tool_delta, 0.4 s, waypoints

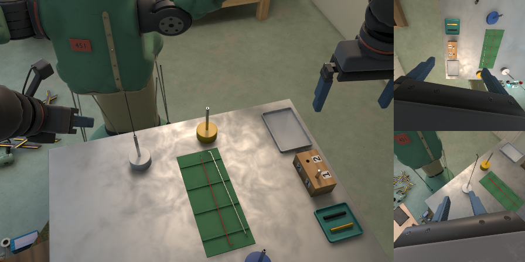R -247 542 460, 28 77 57, 95 -16 -26, 45. L 273 452 427, 0 100 0, -100 0 -7, 110. Camera 1657, 0 78 62, 100 0 0

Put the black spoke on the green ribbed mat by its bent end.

R516523529481545518491 L499500500500500500500
